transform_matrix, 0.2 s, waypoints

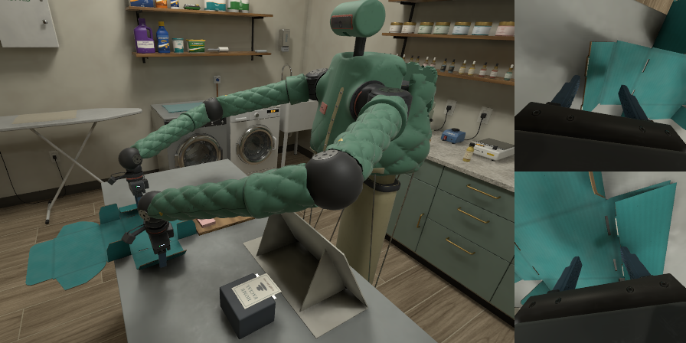R 941 -54 42, -6 20 -98, 25 -95 -21, 70. L 863 271 60, 5 -20 -98, 22 -95 21, 70. Base. Camera 782 1048 715, -26 -86 -44, -96 28 3
right matrix: 0.967 0.249 -0.056 0.941 0.255 -0.946 0.198 -0.054 -0.004 -0.206 -0.978 0.042; gripper: 0.070
left matrix: 0.974 0.223 0.048 0.863 0.228 -0.953 -0.201 0.271 0.001 0.206 -0.978 0.060; gripper: 0.070
base: 0.000 0.000 0.000

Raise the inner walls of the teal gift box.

right matrix: 0.967 0.249 -0.055 0.940 0.255 -0.947 0.197 -0.050 -0.003 -0.205 -0.979 0.033
left matrix: 0.968 0.244 0.052 0.862 0.249 -0.947 -0.201 0.251 0.000 0.208 -0.978 0.063
